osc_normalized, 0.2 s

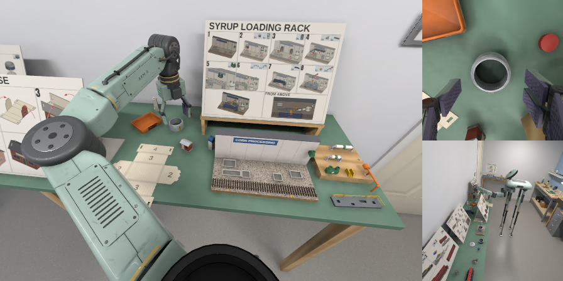R 763 211 58, 0 0 -100, 68 -73 0, 80. Base. Head 7 45. Camera 237 10 466, 71 9 -70, 12 -99 0

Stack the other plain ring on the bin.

[0.015, 0.032, -0.082, 0.000, 0.000, 0.000, -0.34, 0.000, 0.000, 0.000, 0.000, 0.000]
